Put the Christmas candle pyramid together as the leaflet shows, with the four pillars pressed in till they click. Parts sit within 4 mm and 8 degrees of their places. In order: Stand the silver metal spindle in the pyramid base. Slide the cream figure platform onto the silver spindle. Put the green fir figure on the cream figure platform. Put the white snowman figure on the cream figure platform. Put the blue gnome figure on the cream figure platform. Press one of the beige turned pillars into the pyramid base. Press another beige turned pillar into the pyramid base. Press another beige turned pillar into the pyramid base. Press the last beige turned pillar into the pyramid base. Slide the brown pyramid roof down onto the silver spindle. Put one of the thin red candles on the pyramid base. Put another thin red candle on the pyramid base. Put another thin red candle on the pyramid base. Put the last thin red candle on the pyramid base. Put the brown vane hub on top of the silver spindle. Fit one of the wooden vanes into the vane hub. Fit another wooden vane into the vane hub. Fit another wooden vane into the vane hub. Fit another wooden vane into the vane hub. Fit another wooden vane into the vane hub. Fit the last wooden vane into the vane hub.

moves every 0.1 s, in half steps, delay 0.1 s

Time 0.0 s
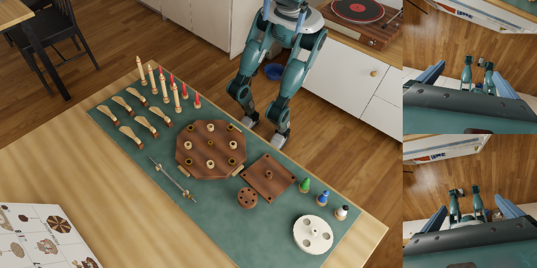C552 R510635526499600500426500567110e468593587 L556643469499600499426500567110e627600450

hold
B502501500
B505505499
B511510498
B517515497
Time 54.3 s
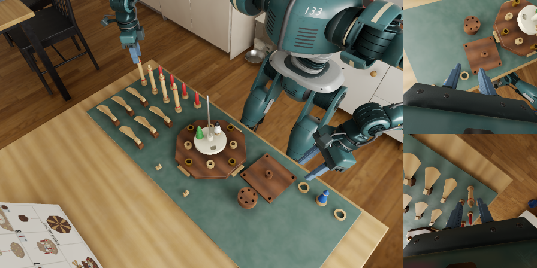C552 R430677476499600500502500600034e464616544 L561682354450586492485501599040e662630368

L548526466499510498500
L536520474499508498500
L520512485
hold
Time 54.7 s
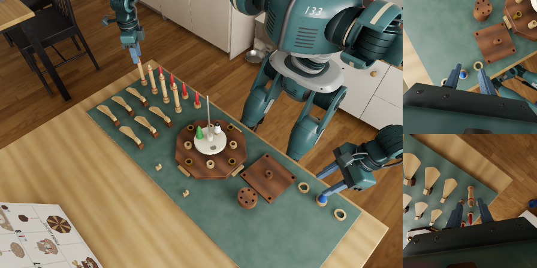C552 R430677476499600500502500600034e464616544 L571688346450586497494500600040e668632375

hold
L500500500
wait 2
L503512497498500501500e501506504
L508524493e504508505
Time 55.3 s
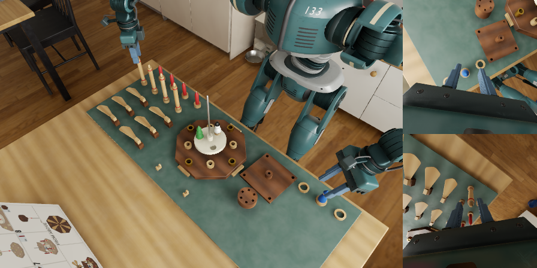C552 R430677476499600500502500600034e464616544 L572688345450587497494500600040e669632375

L508536493498500501500
L505540496
L501532497
L501518497
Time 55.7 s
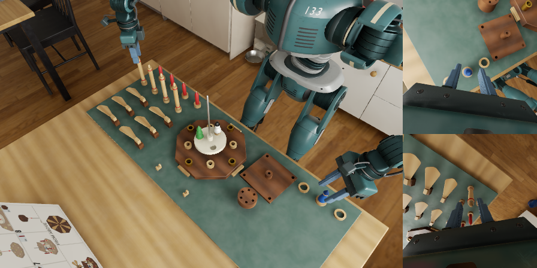C552 R430677476499600500502500600034e464616544 L573696344450586496494501600040e668633374

L500508500
hold
hold
L500500500500500500460
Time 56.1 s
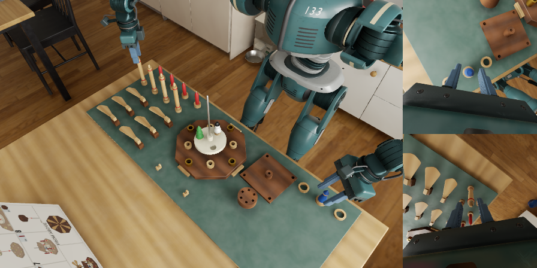C552 R430677476499600500502500600034e464616544 L573698344450586496494501600040e668632374

hold
hold
hold
hold
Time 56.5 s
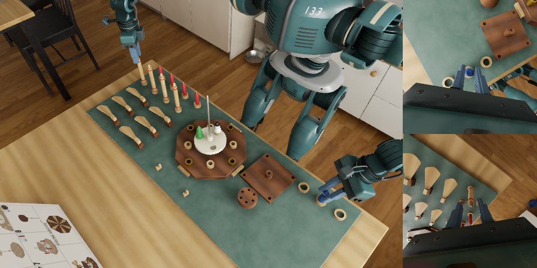C552 R430677476499600500502500600034e464616544 L573698344450586496494501600017e668632374

hold
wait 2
L500492500
L500484500
L500474500
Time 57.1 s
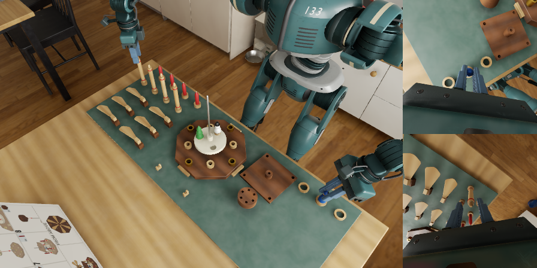C552 R430677476499600500502500600034e464616544 L573697344450586496494501600014e668632374

L499468503
L487464506500504500500
L473462513500508500500
L447460523500512500500
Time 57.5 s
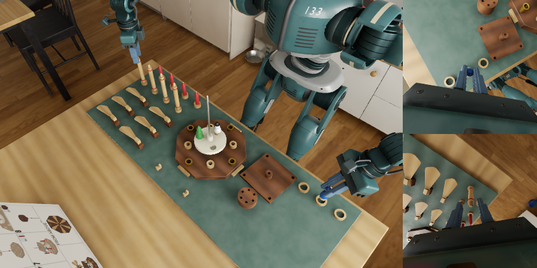C552 R430677476499600500502500600034e464616544 L572691345450586497495501600014e669632375

L427460534500514500500
L415462542500516500500
L412466545500516500500
L410470546500516500500e420466448
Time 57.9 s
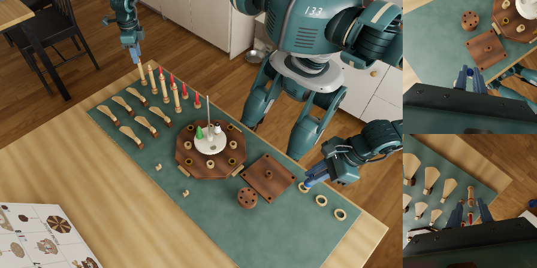C552 R430677476499600500502500600034e464616544 L559683351450587501505501600014e659629366

L410472546500516500500e415462452
L410474546501516502500e411460459
L410478548501516502500
L408480546500516500500
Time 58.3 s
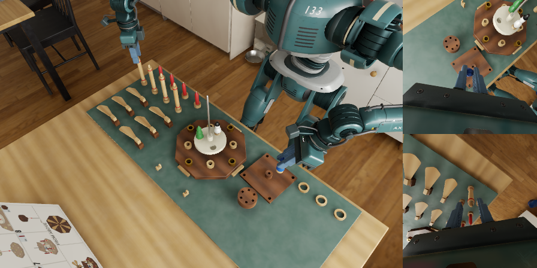C552 R430677476499600500502500600034e464616544 L538676362451587508518501598014e637620354

L408482548500516500500
L407486551500518500500
L409492550501516502500e394482492
L409500550501516502500e399484499
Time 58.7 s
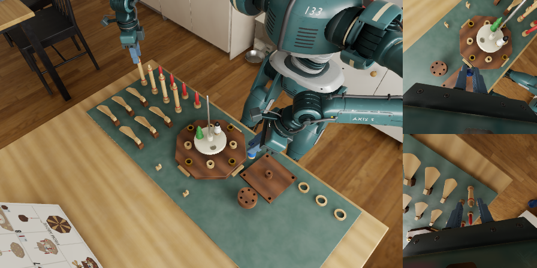C552 R430677476499600500502500600034e464616544 L521673371452587513528501596014e620616351

L413508549500516500500
L420522547500516500500
L432528543501514502500
L455530529501510502500
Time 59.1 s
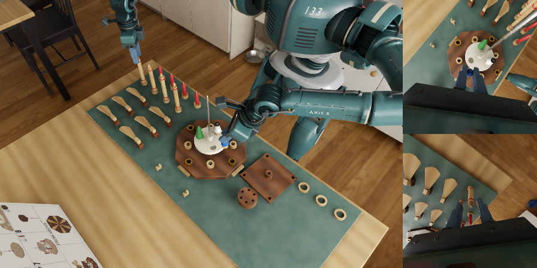C552 R430677476499600500502500600034e464616544 L501675382454587519540501592014e595616352

L474524517
L491514505500502500500
hold
L500500500
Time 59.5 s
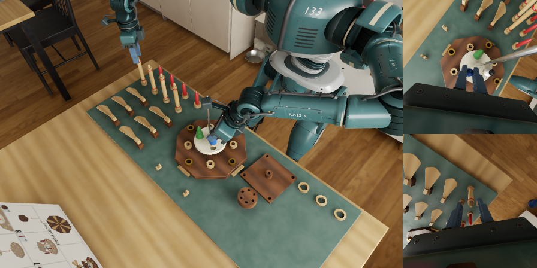C552 R430677476499600500502500600034e464616544 L496680385455587521543501590014e591618353

hold
hold
hold
L502502499
L502506499499500503500
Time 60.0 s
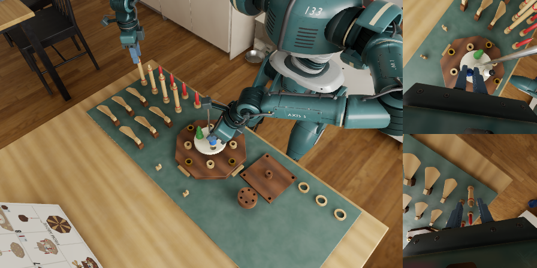C552 R430677476499600500502500600034e464616544 L496680385455587521544501590014e591618353

L502512499
L500512500499500503500
L500512500
L500510500
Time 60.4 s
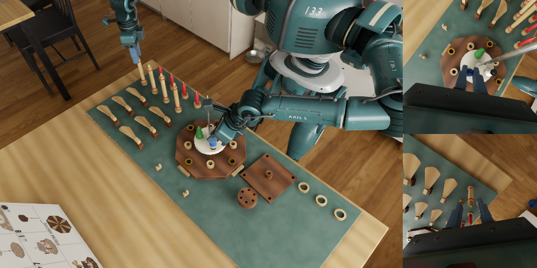C552 R430677476499600500502500600034e464616544 L496682385454586520544503590014e591619353

L500510500
L500510500e498496501
L500508500
L500506500
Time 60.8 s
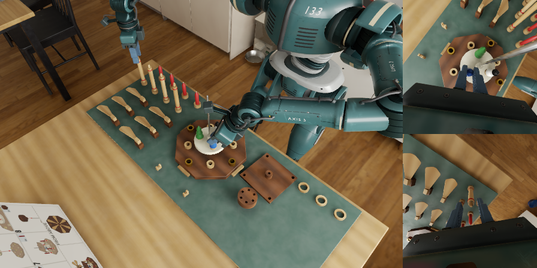C552 R430676476499600500502500600034e464616544 L496684385453586520544503590014e591619353

hold
L500502500
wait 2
L500500500500500500517
hold
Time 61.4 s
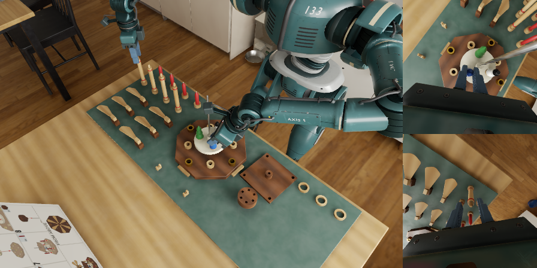C552 R430677476499600500502500600034e464615544 L496685385453586520544503590014e591619353

hold
hold
hold
hold
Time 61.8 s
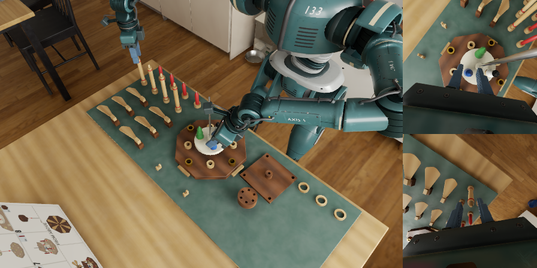C552 R430677476499600500502500600034e464615544 L496685385453586520544503590031e591619353

hold
R499512503 L506492498
R499524504 L511480494
R499536504 L518466492
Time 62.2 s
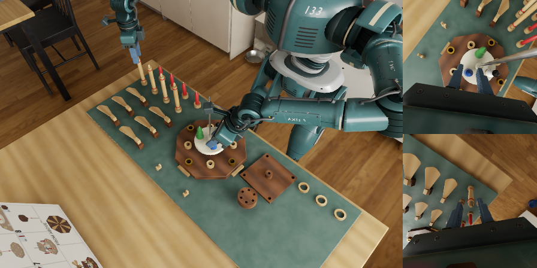C552 R430677476499600500502500600034e464616544 L496684385454586520544503590031e591619353

R499540503 L524458488
R498532501 L532464483501502502500
R498518501501500502466 L541480476
L557502469504502505500
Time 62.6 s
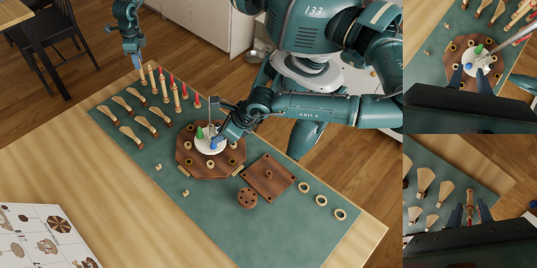C552 R429685477500600500502500600034e463618544 L501677383453586520544503590031e598617352

L571520465506504506500e584524492
L581536464506506506500e596526497
L581544464504506507515
L577548465504504507500
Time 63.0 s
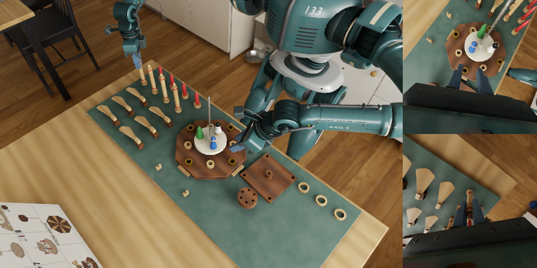C552 R429686477499600500502500600014e463618544 L515680376450583524546502589031e615621350

L575548465506504504500
L569546467506504504500
L560542470504504505500
L545532477
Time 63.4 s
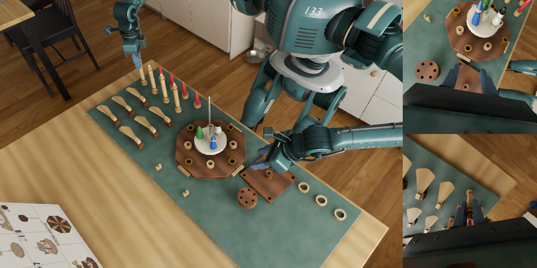C552 R429685477499600500502500600014e463618544 L532691368447580529549501587046e635629353

L529520486503502501500
R500502500 L515510493
hold
hold
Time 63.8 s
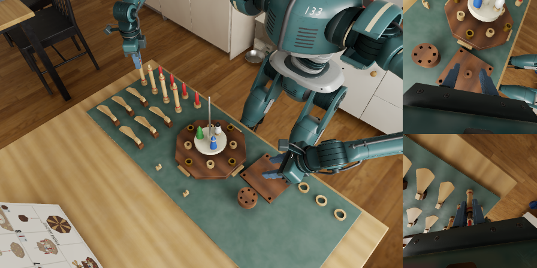C552 R429686477499600500502500600014e463618544 L538695365447579531550500586046e639630354

hold
R500492500
R500482500
R500468500
R499458498
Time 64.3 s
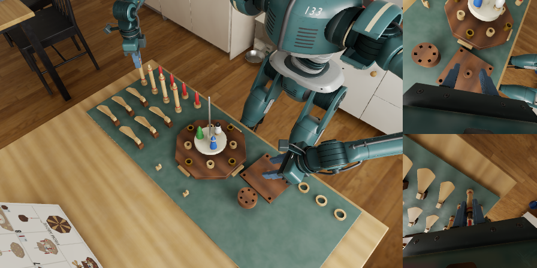C552 R429683477499600500502500600014e464618544 L538695365447579531550500586046e639630354

R496450487500502500500
R490448470500506500500
R492448442499514498500
R498450421500520500500
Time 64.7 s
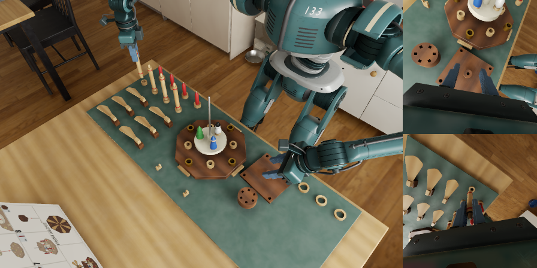C552 R428673473499600500505500600014e462613538 L538695365447579531550500586046e639630354

R510456406500528500500
R522464405500532500500
R535472405500532500500
R543476406500532500500e498468421
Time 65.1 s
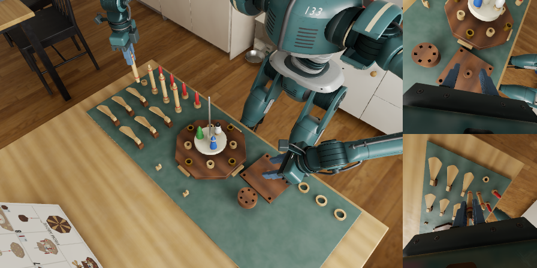C552 R430665456499600500522500598014e460608526 L538695365447579531550500586046e639630354

R550480406500534500500e504466421
R555484409500534500500e507474424
R560492411500534500500
R561496415500534500500
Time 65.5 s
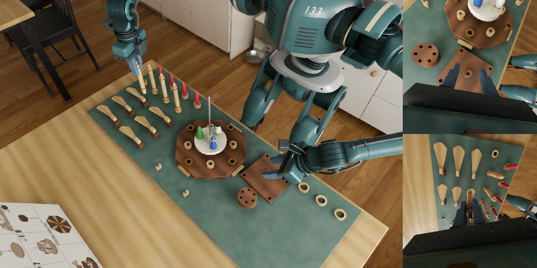C552 R440661436499600501545500589014e460602509 L538695365447579531550500586046e639630354

R565500416500534500500
R569506419500530500500
R569512421500524500500
R572516422500520500500e526494424
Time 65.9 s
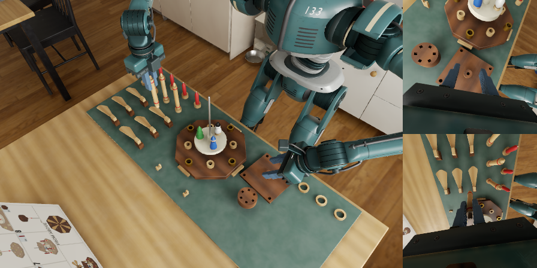C552 R453661419499600501565500576014e463600493 L538695365447579531550500586046e639630354

R570526425e529500426
R570534429
R561542436
R554544445
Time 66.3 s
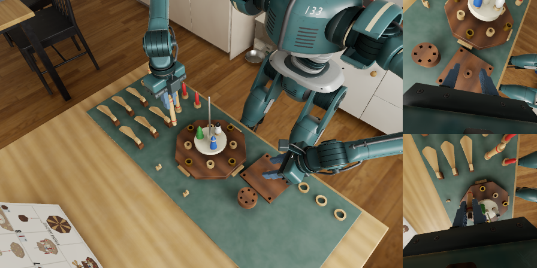C552 R470667401499600502571499570014e470602474 L538695365447579531550500586046e639630354

R536538463
R522528478
R508514491
R501504497500502500500
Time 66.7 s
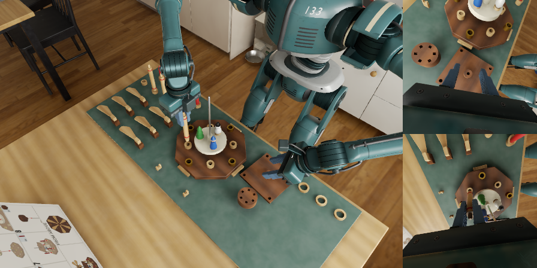C552 R477675394499600501571500571014e472605468 L538695365447579531550500586046e639630354

hold
R500500500500500500500
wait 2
R501502502
R499506503499500503500
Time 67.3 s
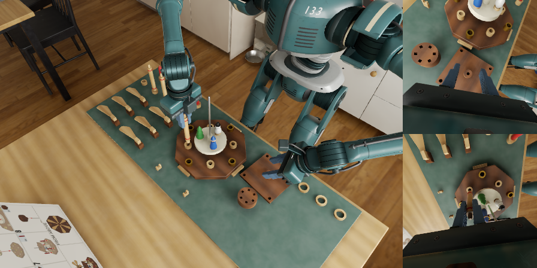C552 R477675394499600501571500570014e472605468 L538695365447579531550500586046e639630354

R499510503
R498512501
R500512500
R500510500
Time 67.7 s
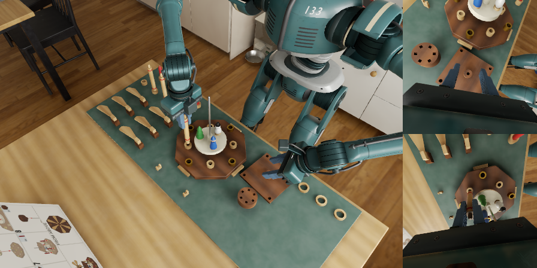C552 R477677395498600501571501570014e472606468 L538695365447579531550500586046e639630354

R500510500
R500510500
R500510500
R500510500
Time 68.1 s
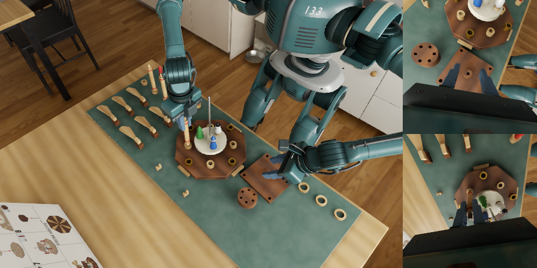C552 R477679395498600501571501570014e472607468 L538695365447579531550500586046e639630354

R500510500
hold
hold
hold
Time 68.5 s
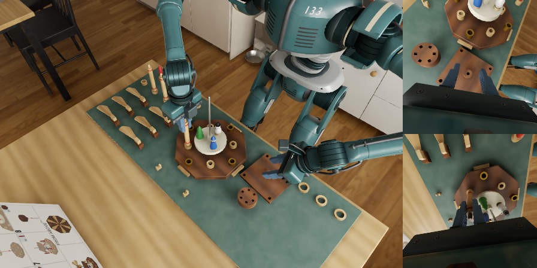C552 R477681395498600501571501570014e471608468 L538695365447579531550500586046e639630354

R500508500
R500516500
R501520502
R501522502
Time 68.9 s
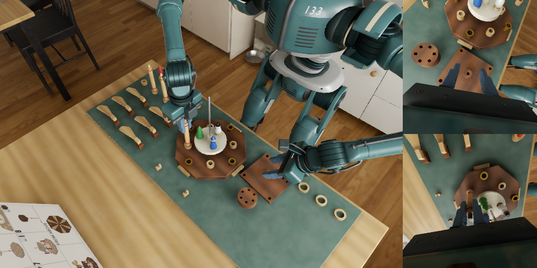C552 R477681395498600500571502570014e471608468 L538694366447579531550500586046e639630354

R500524500
R500520500
R501510502
R501500502
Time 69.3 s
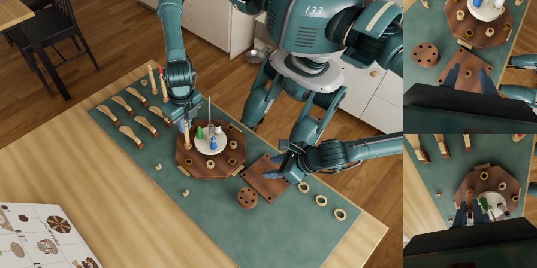C552 R477681395498600500571502570014e471608468 L538695366447579531550500586046e638630354

R503498501
hold
hold
R502498499
hold
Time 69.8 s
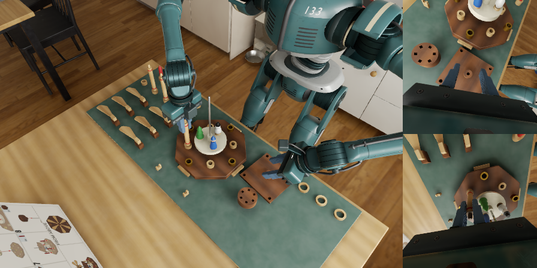C552 R477681395498600500571501570014e471608468 L537695365447579531550500586046e639630354

R502498499501498502514
hold
hold
hold
hold
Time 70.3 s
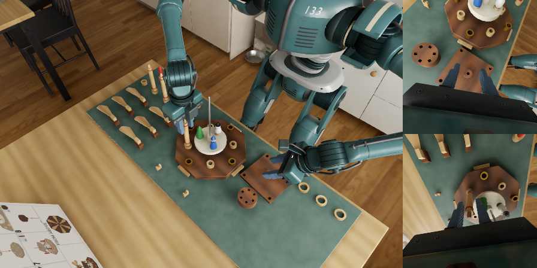C552 R477681395497600500571502571028e471608468 L538695365447579531550500586046e639630354

hold
hold
R500488500
R500472500
R501448502e506470506
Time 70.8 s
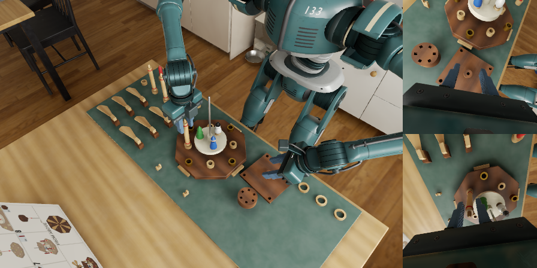C552 R477679395497600501571502571028e472607468 L538695365447579531550500586046e639630354

R501434504
R496430514499490498500
R490438528499478498500
R484448554500470500500
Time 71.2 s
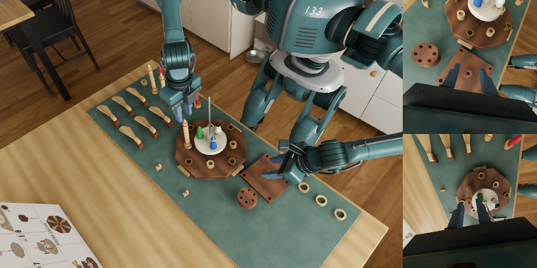C552 R476667397498600500567502574028e472602470 L538695365447579531550500586046e639630354

R480458576500466500500
R476472590500464500500
R476486594501464497506e471492591
R478500593502464499500
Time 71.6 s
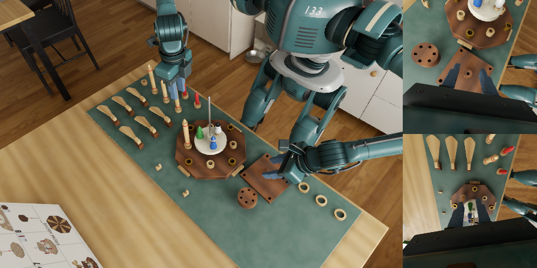C552 R471659415498600499545501589028e465597490 L538695365447579531550500586046e639630354

R479514593502464499500
R480534588502464499500
R481552580502464499500
R486566561502466499500
